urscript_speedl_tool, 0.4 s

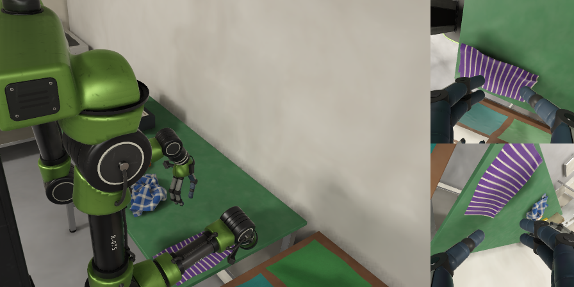R 112 895 902, -31 70 64, -90 -43 3, 48, tips 0 -33 145, 12 32 147, -12 32 147. L -32 895 1084, 10 96 -25, 58 15 80, 48, tips 0 33 146, 12 -32 146, -12 -32 147. Base. Camera 1071, 4 52 85, 100 -9 0

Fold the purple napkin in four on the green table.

speedl(in_tool([-0.002, 0.027, 0.020, 0.10, 0.45, -0.54]), a=5) # right
rq_move(157) # right
set_thumb([0.000, 0.000, 0.000]) # right
set_index([0.000, 0.000, 0.000]) # right
set_middle([0.000, 0.000, 0.000]) # right
speedl(in_tool([-0.024, -0.020, 0.011, -0.05, 0.11, 0.23]), a=5) # left
rq_move(157) # left
set_thumb([0.000, 0.000, 0.000]) # left
set_index([0.000, 0.000, 0.000]) # left
set_middle([0.000, 0.000, 0.000]) # left
set_base([0.000, 0.000, 0.000])
